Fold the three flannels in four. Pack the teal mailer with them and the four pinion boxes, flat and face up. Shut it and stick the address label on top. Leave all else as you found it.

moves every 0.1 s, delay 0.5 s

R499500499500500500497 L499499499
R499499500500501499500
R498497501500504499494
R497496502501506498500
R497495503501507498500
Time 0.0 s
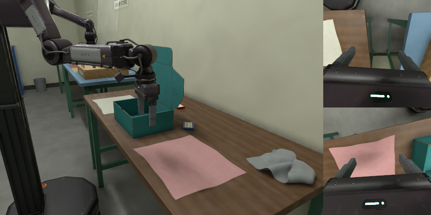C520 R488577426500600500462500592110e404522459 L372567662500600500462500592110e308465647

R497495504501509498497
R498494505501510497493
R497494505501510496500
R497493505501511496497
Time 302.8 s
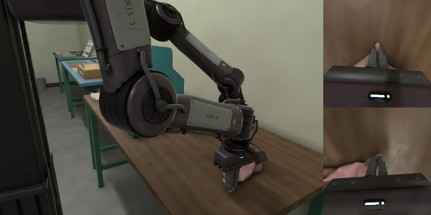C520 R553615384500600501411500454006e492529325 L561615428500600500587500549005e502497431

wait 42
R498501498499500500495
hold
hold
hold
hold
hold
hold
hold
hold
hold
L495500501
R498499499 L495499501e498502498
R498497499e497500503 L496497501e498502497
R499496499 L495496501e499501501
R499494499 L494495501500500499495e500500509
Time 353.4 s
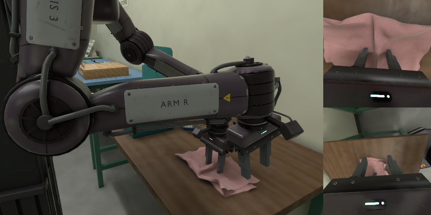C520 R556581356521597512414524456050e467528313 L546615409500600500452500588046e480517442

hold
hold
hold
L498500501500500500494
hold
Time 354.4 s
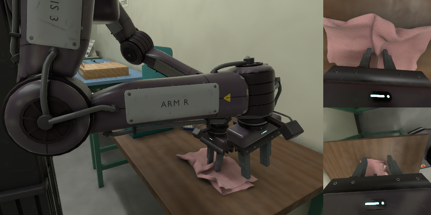C520 R556581356521597512414524456050e467528313 L546615409500600500452500588029e479517442

hold
L498500501500500500494
hold
hold
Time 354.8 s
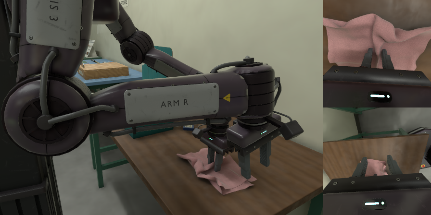C520 R556581356521597512414524456050e467528313 L546615408500600500452500588023e480517442

L499500500500500500494
hold
hold
L499500500500500499496
hold
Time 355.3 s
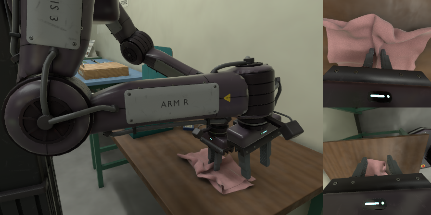C520 R556581356521597512414524456050e467528313 L546615409500600500452500588017e479517442

hold
hold
L499500500499500500495
hold
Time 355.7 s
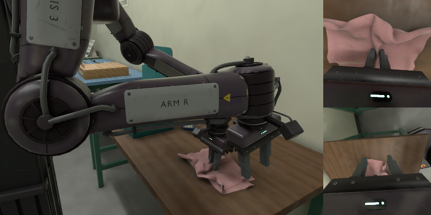C520 R556581357521597512414524456050e467528313 L546615409500600500452500588012e480517442

L499500500500500500500
hold
hold
hold
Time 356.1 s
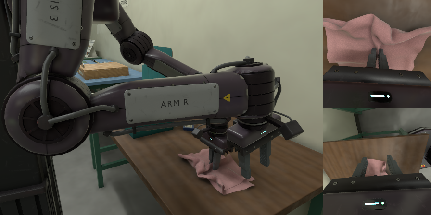C520 R556581356521597512414524456050e467528313 L546615409500600500452500588006e479517442

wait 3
Le494505494
Le486510490
Le484511488
Le485510488
Le486508487
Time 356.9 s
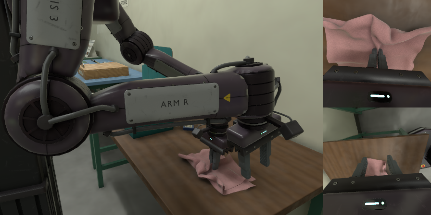C520 R556581356521597512414524456050e467528313 L546615409500600500452500588003e479517442

Le488507486
Le489506486
Le492504488
hold
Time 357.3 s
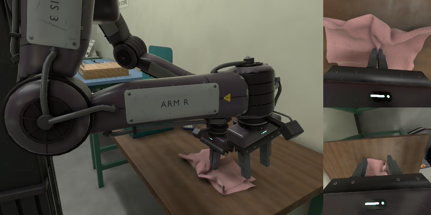C520 R556581356521597512414524456050e467528313 L546615408500600500452500588003e474521439

L499498500
L499496501
L499494501
L498492501
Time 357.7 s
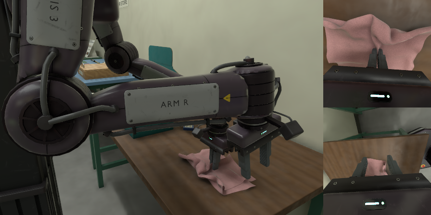C520 R556581356521597512414524456050e467528313 L546615408500600499452500588003e468524434

L498489500
L499486501
L498484501501500499500
L497482501
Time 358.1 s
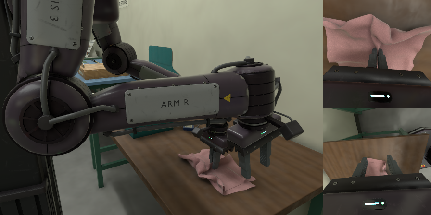C520 R556581356521597512414524456050e467528313 L546614409500600500452500588003e466525432

L497480502
L497478502500500499500
L496478502501500499500
L496479502501500499500
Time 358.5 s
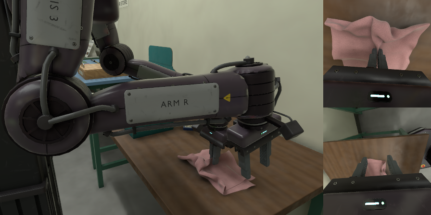C520 R556581356521597512414524456050e467528313 L546609409501600500452500587003e464526433

L496480502
L496481502
L495482502
L494483502
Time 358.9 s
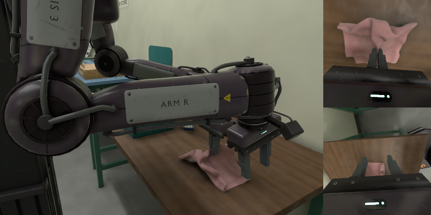C520 R556581356521597512414524456050e467528313 L545600409502600501452501588003e459527433

L493485503
L491485504
L489485505
L488486506
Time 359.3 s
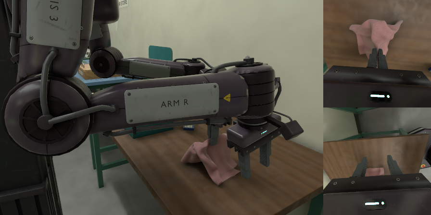C520 R556581356521597512414524456050e467528313 L543592410503600501452500588003e455528432

L487486507
L486486509
L485487509
L486489510
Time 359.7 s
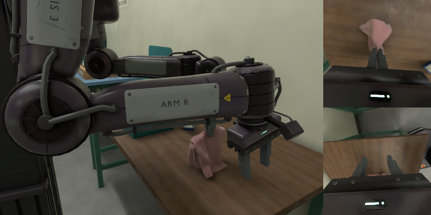C520 R556581356521597512414524456050e467528313 L540585411503600501452501588003e452529430

L486490511
L487492512
L487493513
L487494516
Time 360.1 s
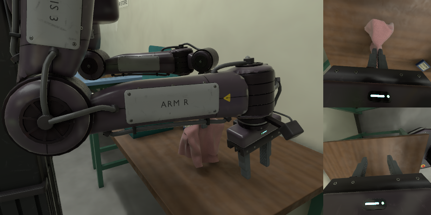C520 R556581356521597512414524456050e467528313 L535579415503600501452501588003e446529428

L486495518
L485496521
L484496524
L482496527500500501500
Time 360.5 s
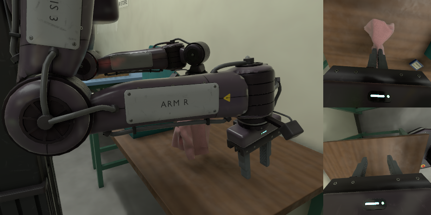C520 R556581356521597512414524456050e467528313 L529575420503600501452501588003e440530427

L481497528
L482497527500500501500
L483497526500500501500
L484497524500500501500
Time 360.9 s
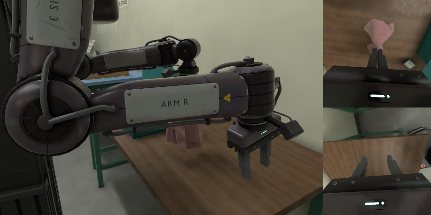C520 R556581357521597512414524456050e467528313 L523573429503600501452501588003e434529425

L485498521500500501500
L488498517500500501500
L491498512
L495499506
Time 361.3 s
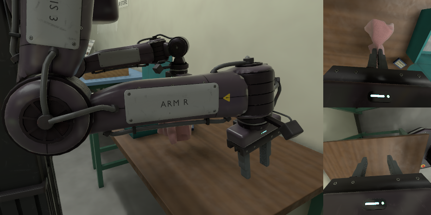C520 R556581357521597512414524456050e467528313 L516571441502600500452501588003e430528420

L498499502
hold
hold
hold
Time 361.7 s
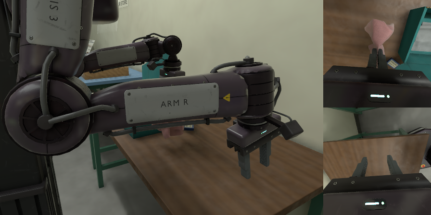C520 R556581357521597512414524456050e467528313 L511570450501600500452501588003e429528416

hold
hold
hold
hold
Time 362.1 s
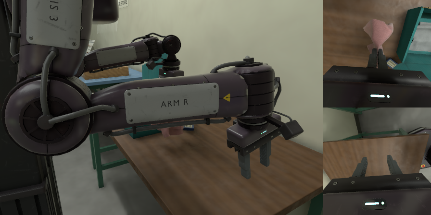C520 R556581357521597512414524456050e467528313 L510570451500600500452500588003e429527416

hold
hold
hold
hold
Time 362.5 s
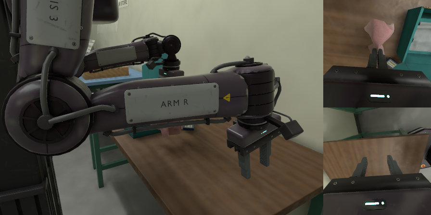C520 R556581357521597512414524456050e467528313 L510570451500600500452500588003e429527416

hold
hold
hold
L496501504502500499500
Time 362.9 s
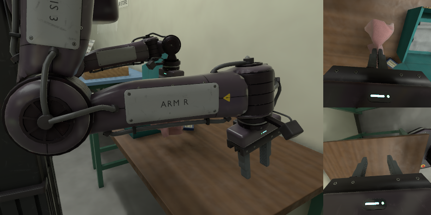C520 R556581357521597512414524456050e467528313 L510570451500600500452500588003e429527416

L494501508504500498500
L491501512506501497500
L490502515507501496500
L488503517508500495500
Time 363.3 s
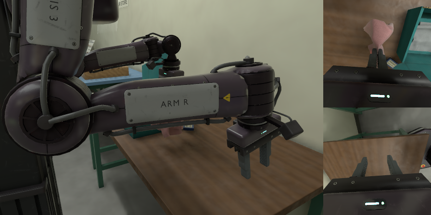C520 R556581357521597512414524456050e467528313 L510570451500600500452500588003e429527416

L488503517508500495500
L488503518508501496500
L488503518507501496500
L489503517505500497500
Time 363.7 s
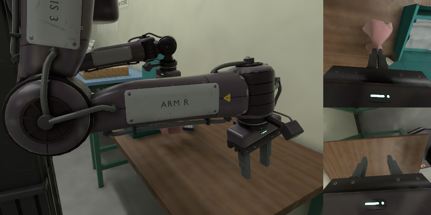C520 R556581357521597512414524456050e467528313 L508571455504600507452496588003e424527419

L490503515503500498500
L490503514502500499500
L491503513
L492503512
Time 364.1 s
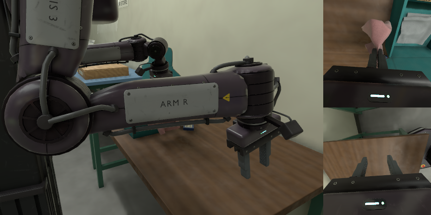C520 R556581357521597512414524456050e467528313 L503573463511598519452488587003e412525431

L491503512
L491503512
L492503512
L492502512
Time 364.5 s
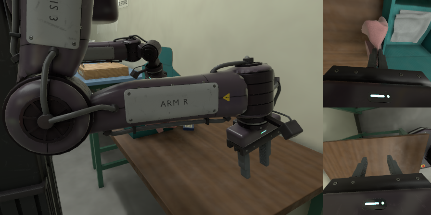C520 R556581357521597512414524456050e467528313 L499574470513596523452486587003e406521436

L493502512
L493503511
L492504511
L492504511
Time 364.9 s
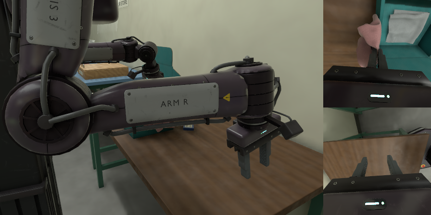C520 R556581357521597512414524456050e467528313 L495576475513597523452486587003e405521433

L493504510
L493504510
L493505510
L494506509499500501500
